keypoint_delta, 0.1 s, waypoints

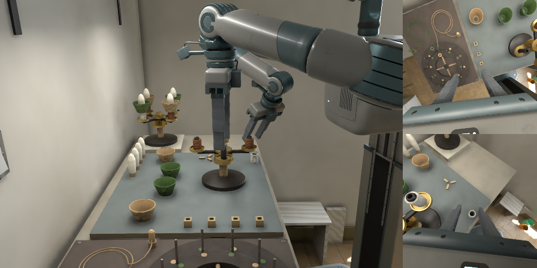R 177 436 1268, -28 85 45, 85 0 53, 52. L 39 269 773, 0 100 0, 20 0 98, 70. Base. Camera 564, -1 31 95, 100 3 0

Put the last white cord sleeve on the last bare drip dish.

R509547500505493524514493508 L500500500499500501500499501 B500500500
